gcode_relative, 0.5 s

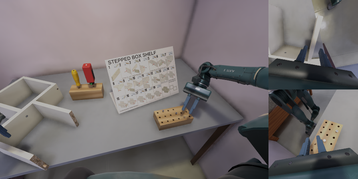R 365 -408 106, -36 61 -71, 87 50 -1, 23. L 454 314 174, 4 4 -100, -78 63 -1, 40. Base. Head -22 42. Camera 107 -31 578, 69 -28 -67, -37 -93 0

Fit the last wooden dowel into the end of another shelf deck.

T1 G91 G1 X-2.3 Y-2.1 Z-30.9 A-0.2 B-0.5 C0.0 S23.0
